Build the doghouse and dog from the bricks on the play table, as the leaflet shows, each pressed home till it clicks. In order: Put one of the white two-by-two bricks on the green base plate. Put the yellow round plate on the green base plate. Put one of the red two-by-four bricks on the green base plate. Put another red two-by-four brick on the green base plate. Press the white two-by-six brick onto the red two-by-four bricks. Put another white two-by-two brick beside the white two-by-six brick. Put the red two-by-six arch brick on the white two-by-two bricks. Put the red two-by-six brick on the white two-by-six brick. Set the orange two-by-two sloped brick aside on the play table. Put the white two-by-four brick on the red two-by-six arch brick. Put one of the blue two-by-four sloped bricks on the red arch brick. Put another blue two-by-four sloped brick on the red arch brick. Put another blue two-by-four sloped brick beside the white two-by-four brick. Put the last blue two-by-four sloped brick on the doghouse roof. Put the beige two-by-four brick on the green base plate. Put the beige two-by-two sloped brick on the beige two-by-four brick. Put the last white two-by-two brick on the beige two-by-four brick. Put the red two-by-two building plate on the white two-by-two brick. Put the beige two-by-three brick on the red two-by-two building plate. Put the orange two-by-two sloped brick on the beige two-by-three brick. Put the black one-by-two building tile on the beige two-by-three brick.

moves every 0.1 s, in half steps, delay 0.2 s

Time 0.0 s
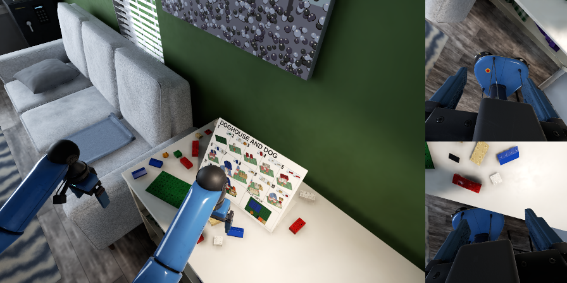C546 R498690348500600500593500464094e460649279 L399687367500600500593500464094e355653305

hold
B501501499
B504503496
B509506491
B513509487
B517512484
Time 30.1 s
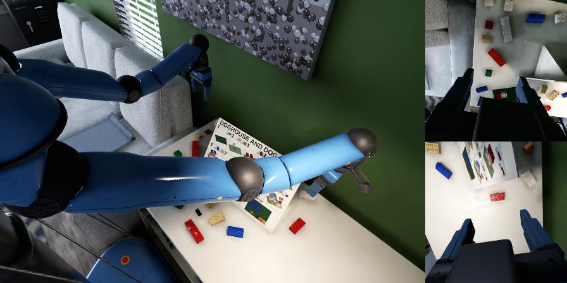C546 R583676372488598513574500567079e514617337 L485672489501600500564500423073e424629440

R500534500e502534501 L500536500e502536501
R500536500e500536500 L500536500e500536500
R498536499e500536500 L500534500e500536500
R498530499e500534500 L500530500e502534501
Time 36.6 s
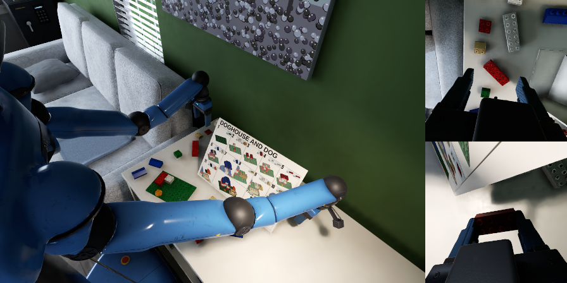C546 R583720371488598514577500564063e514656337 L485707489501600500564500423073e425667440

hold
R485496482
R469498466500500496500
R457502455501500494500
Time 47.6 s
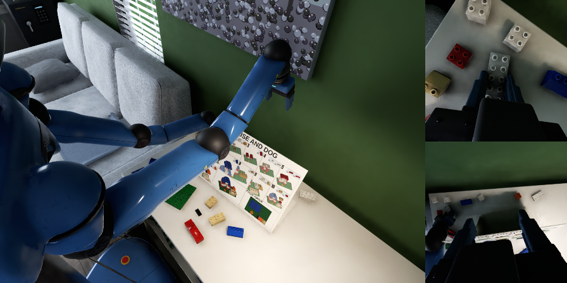C546 R558642440523594525573500432073e498629376 L503742495519590538590500456030e426674430

L496478495499504502500
L489460487498510503500
L472462464495522504500
L455472442493536508500
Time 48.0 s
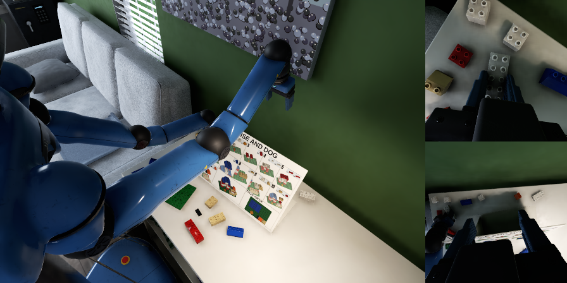C546 R558642440523594525573500432073e498629376 L502737494519591537588501453030e424677429

L440480427491548511500
L435486417491556511500
L432490410492562509500
L430492409492562507500
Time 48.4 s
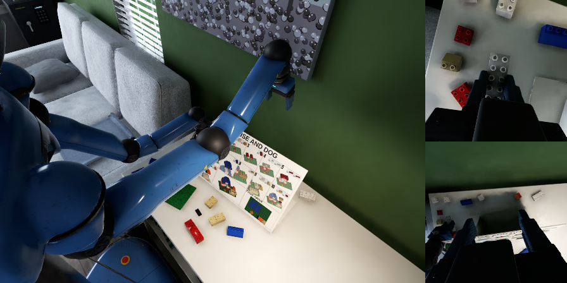C546 R558642440523594525573500432073e498629376 L490732478524594525567503425030e410691420

L430492409492562502500
L428492408493562500500
L428492408494562499500
L430492409496564495500
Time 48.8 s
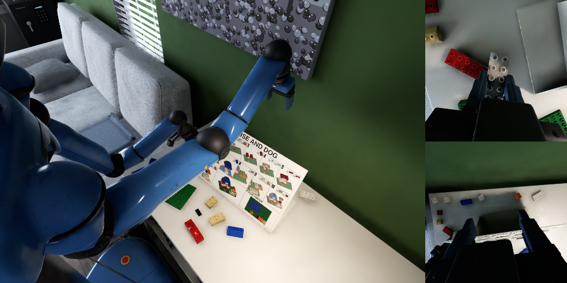C546 R558642440523594525573500432073e498629376 L472730456530595505519499402030e395701411

L430494409497564494500
L430494409496562491500
L437498418497556489500
L447504431498546487500
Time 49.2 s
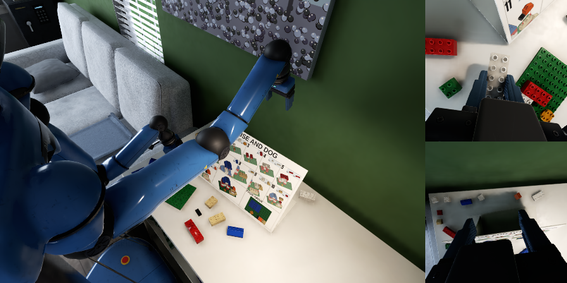C546 R558642440523594525573500432073e498629376 L457728436535593488472498404030e380706401

L463514449499534490500
L475526467499522495500
L487524483499512497500
hold
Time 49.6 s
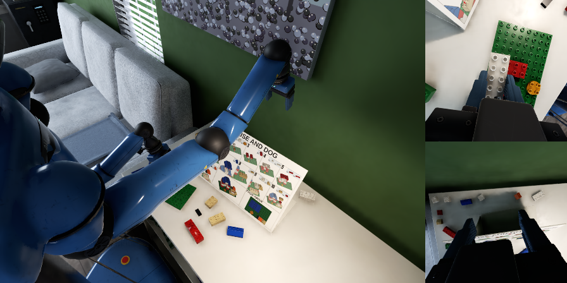C546 R558641440523594525573500432073e498629376 L450731426537591480452500412030e369708394

hold
hold
L498500499
L499502497
L499504497
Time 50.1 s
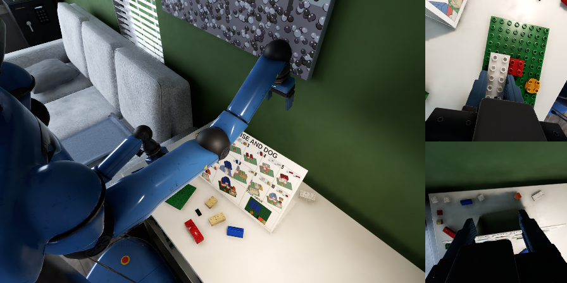C546 R558642440523594525573500432073e498629376 L449733426537590479450500413030e368708393

L499504497
L499502497500502500500
L499504497
L500506500
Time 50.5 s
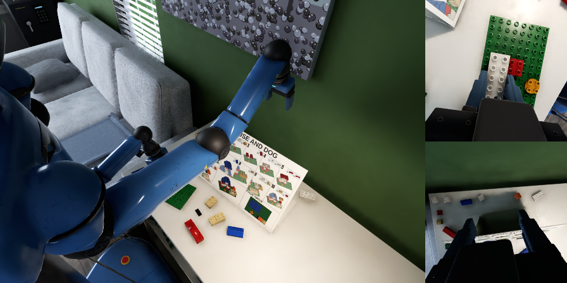C546 R558642440523594525573500432073e498629376 L449733425537590479450500413030e368708393

L500508500
L500510500
L498514499
L498518499
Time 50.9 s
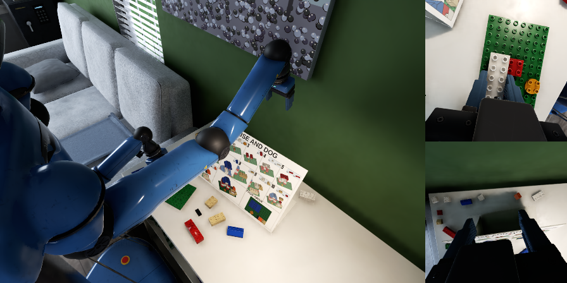C546 R558641440523594525573500432073e498629376 L449734425537590479450500414030e367708392

hold
L498516499
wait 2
L500510500
L500504500499500502510
L500502500
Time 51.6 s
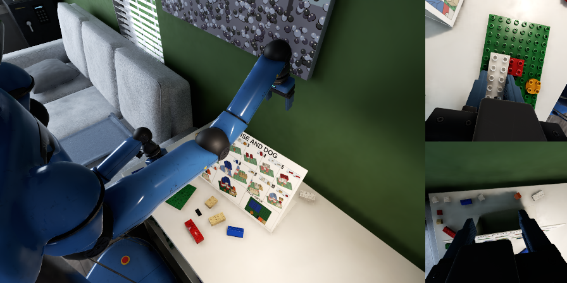C546 R558641440523594525573500432073e498629376 L449734425537590479450501414030e367708392

hold
hold
hold
hold
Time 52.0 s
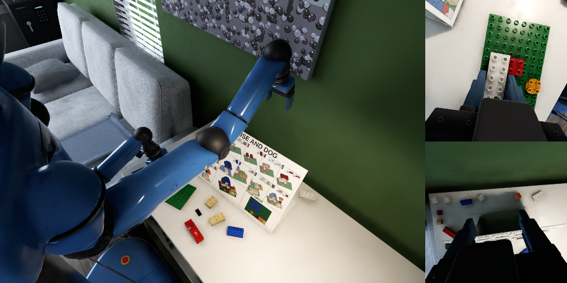C546 R558642440523594525573500432073e498629376 L449735425537590479450500414040e367708392

L500498500
L500486500
L503474499
L506474497
L508480493
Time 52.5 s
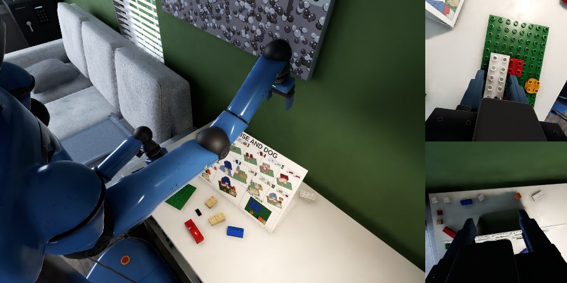C546 R558641440523594525573500432073e498629376 L449732425537591479450500414040e368708393

L506488494501500498500
hold
hold
L500500500500500500472
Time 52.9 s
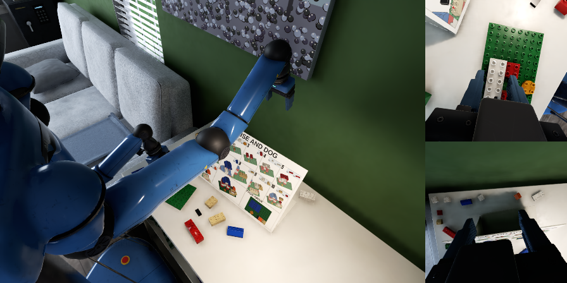C546 R558642440523594525573500432073e498629376 L451729424538590479450501413040e369708394

hold
hold
hold
hold
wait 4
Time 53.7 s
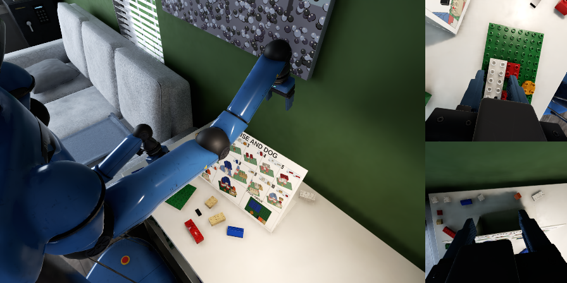C546 R558642440523594525573500432073e498629376 L451729424538590479450501413036e369708394

hold
hold
L500504500
L498512499
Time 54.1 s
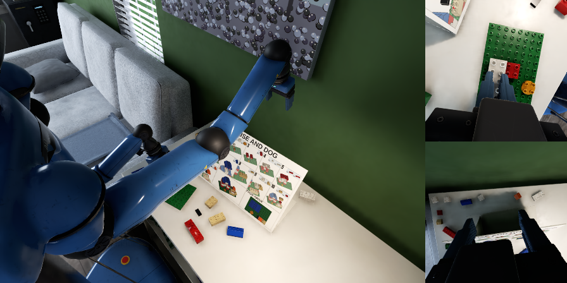C546 R558642440523594525573500432073e498629376 L451729424538590479450501413012e369708394

L498518499
L497520501
L496526500
L496532500
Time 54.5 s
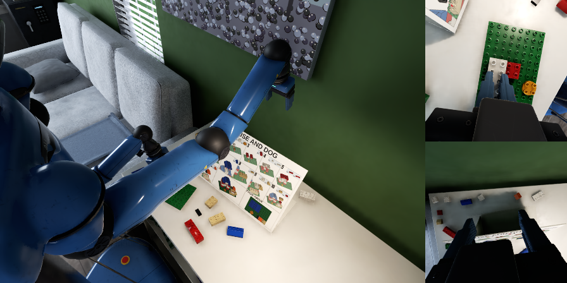C546 R558641440523594525573500432073e498629376 L450731424539590479450502414012e368708393

L496536500
L496536500
hold
hold
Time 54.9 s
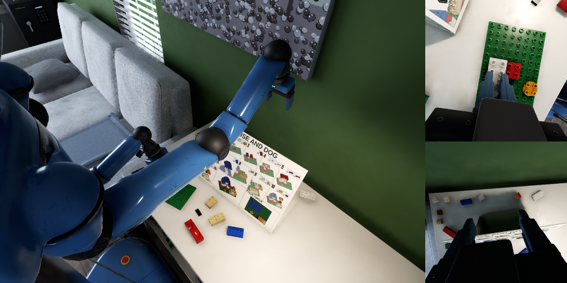C546 R558641440523594526573500432073e498629376 L450731424540589479450503414013e367708392

hold
L494540499
L494544499
hold
hold
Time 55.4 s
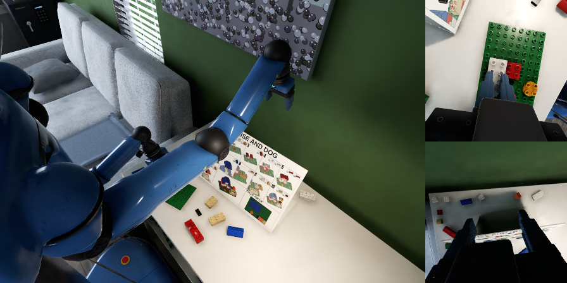C546 R558641439523594526573500432073e498629376 L450731424541589479450503414013e367708392

hold
L497524498
L500508500
L502504501
L502500501
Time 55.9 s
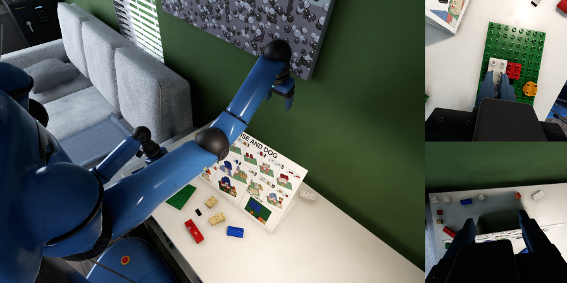C546 R558641440523594525573500432073e498629376 L450731424539590479450502413012e368708393

L506482506501496503500
L514458515500492504500
L534444538500482504500
R502502501 L552440558500472504500
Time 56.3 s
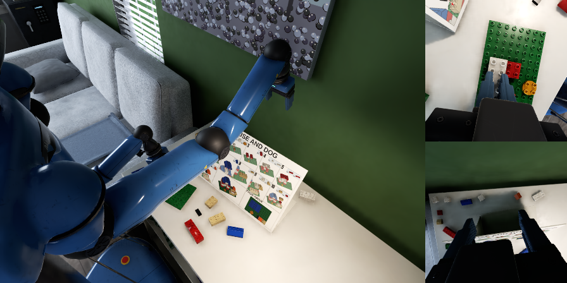C546 R558641440523594525573500432073e498629376 L451729425537591480452500412012e372708395

L563440568502466504500
L567442573503462502500
L567444575502460501500
L567444575502462501500
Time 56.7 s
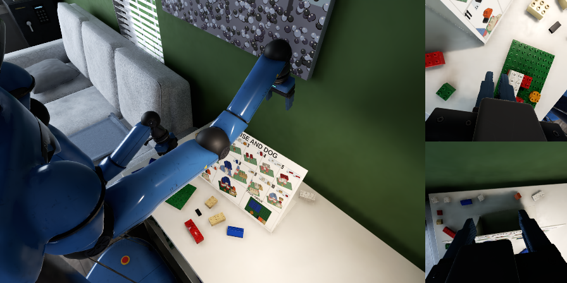C546 R558642440523594525573500432073e498628376 L465714440538592490476500403012e388704407

L566446574499462502500
L567446573498462503500
L566446574497462505500
L566446574496462507500
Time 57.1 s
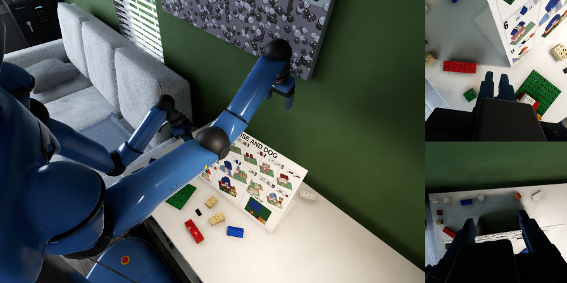C546 R558641440523594525573500432073e498629376 L478703455538593500502499400012e406694419

L564444573496462507500
L565444572497462505500
L566446574501462503500
L566448574503462499500
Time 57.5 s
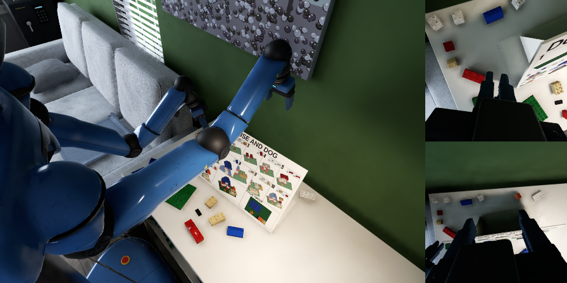C546 R558642440523594525573500432073e498629376 L493691471532595507531496405012e422677430

L561456567502464497500
L553470560502470497500
L539492545504478498500
L525510528504484498500
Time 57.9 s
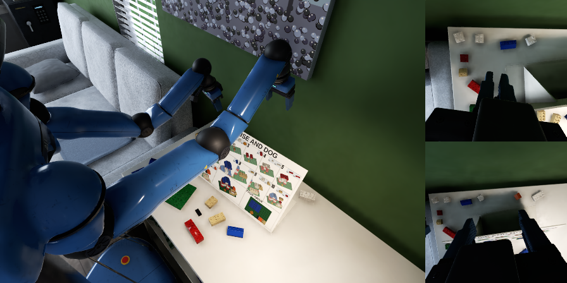C546 R558642440523594525573500432073e498629376 L509680488528595516558497419012e433658438

L513512514502492497500
hold
hold
hold
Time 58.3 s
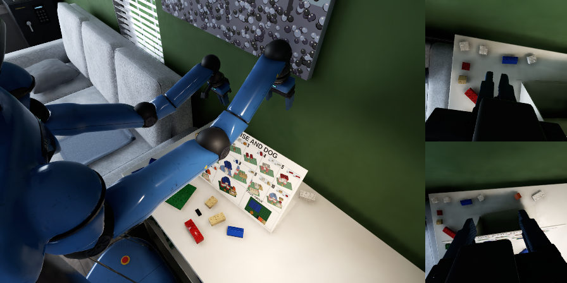C546 R558642440523594525573500432073e498629376 L512682492528594519564497423012e434654439

R498502499 L500504500
R500510500e500512500 L500512500e500510500
R500522500e500522500 L500522500e500524500
R500532500e500534500 L500532500e500534500
